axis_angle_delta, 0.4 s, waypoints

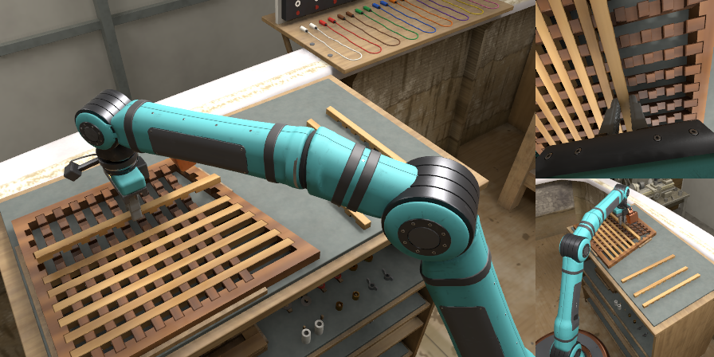R 600 617 81, 0 1 -100, 96 27 0, 17. Camera -143 564 788, 70 -22 -67, -32 -95 -2

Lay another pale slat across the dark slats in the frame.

position: -0.1 0.9 -1.3; rotation: 0.23 0.07 -0.97 1.5; gripper: 0.0
